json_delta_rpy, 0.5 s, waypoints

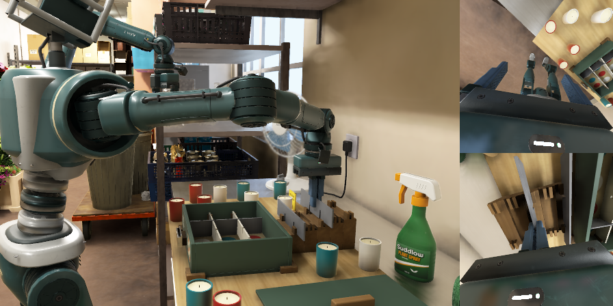R 534 -391 121, 0 0 -100, -89 45 0, 3. L 395 138 332, 0 0 -100, 0 -100 0, 110. Base. Camera -236 -1016 407, 61 78 -16, 79 -62 1

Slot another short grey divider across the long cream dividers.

{"right": {"position": {"x": -32.7, "y": 16.1, "z": 27.7}, "rotation": {"roll": -0.2, "pitch": 0.3, "yaw": 15.0}, "grip": 0.00}, "left": {"position": {"x": -0.1, "y": 0.1, "z": 0.0}}}
